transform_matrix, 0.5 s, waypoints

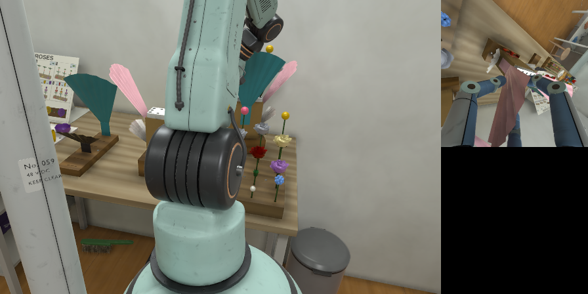R 379 -263 257, 35 46 -82, 59 57 57, 34, tips 0 -25 147, 22 13 147, -22 12 146. Base. Camera -376 212 570, 71 -51 -47, -55 -83 7
matrix: -0.728 0.587 0.353 0.379 0.682 0.572 0.455 -0.263 0.065 0.572 -0.818 0.257; gripper: 0.034; thumb: 0.000 -0.025 0.147; index: 0.022 0.013 0.147; middle: -0.022 0.012 0.146
base: 0.000 0.000 0.000

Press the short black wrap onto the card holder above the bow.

matrix: -0.729 0.587 0.352 0.375 0.682 0.573 0.455 -0.267 0.065 0.572 -0.818 0.267
